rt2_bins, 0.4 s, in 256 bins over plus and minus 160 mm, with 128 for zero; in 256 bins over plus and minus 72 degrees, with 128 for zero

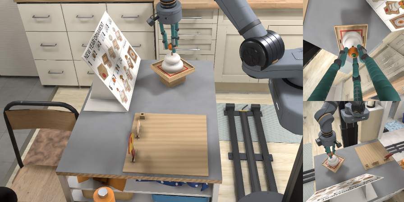R 514 -331 181, -6 -12 -99, 98 -18 -4, 36. Camera 437 952 892, 11 -78 -62, -99 -10 -5

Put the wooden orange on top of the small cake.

0 128 128 126 128 128 128 203
